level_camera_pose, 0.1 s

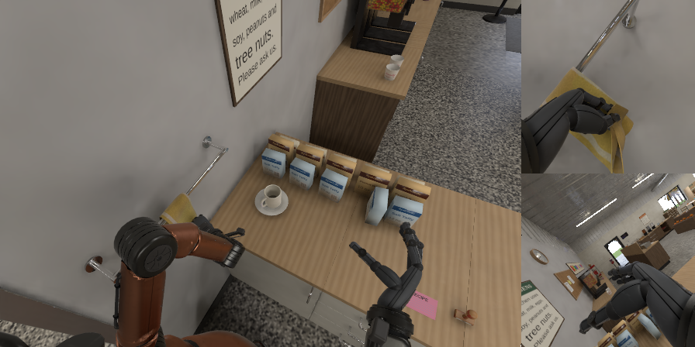R 187 447 199, -29 -5 96, 95 -10 28, 81, tips 13 -10 103, 18 89 104, 3 90 105, -11 90 102. L -272 841 442, -46 80 38, 56 60 -58, 0, tips 19 -39 103, 21 -49 107, 4 -32 98, -8 -36 47. Camera 1147, -5 78 62, 100 6 0
R547612300471495596595490528081t500500500i500500500m500500500r500500500 L432710360454580538556560442000t500500500i500500500m500500500r500500500

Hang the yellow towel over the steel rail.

L432711361454580538556559442000t500472482i494525489m500502498r500501501
